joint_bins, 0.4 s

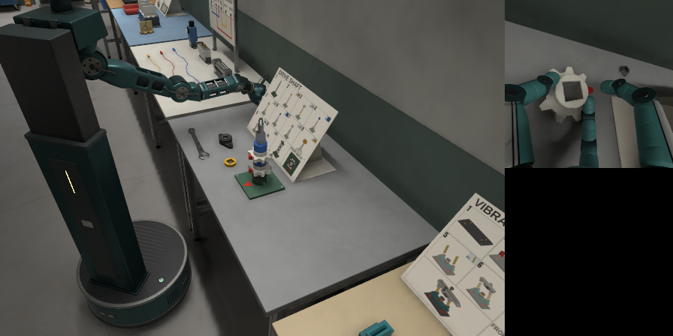R joints 45 55 36 23 -35 85, 577 -562 36, 16 -78 -60, -96 -26 9, 44, tips 0 -53 153, 24 14 153, -9 5 153. Torso joints 586. Base. Camera -900 -857 839, 76 21 -62, 27 -96 1

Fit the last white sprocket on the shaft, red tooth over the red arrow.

124 124 180 93 87 172 51 128 128 128 128 128 128 128 128 128 128 128 128 128
